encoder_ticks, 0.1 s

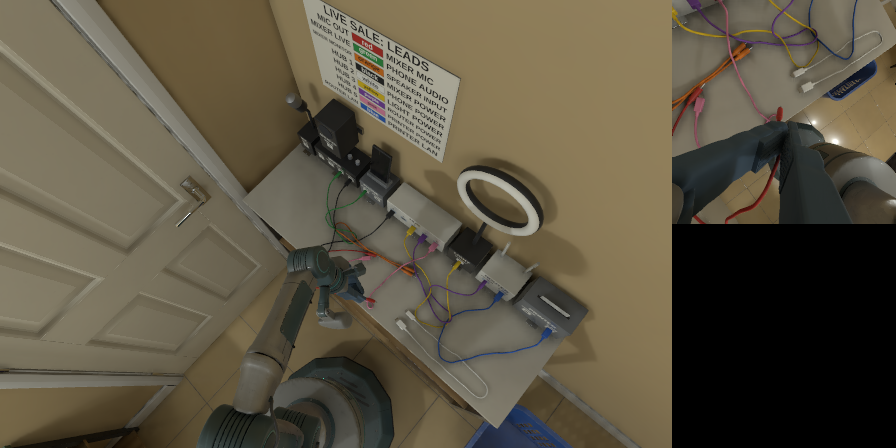R joints -14 0 118 155 -67 89, 423 -5 985, 6 -39 -92, -91 -41 11, 0. Torso joints 20. Base. Camera 273 -177 2046, 27 28 -92, 45 -88 -14
1891,2045,3388,3808,1288,3066,0,20,0,0,2048

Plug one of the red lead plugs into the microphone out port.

1872,2046,3380,3810,1273,3079,0,20,0,0,2048
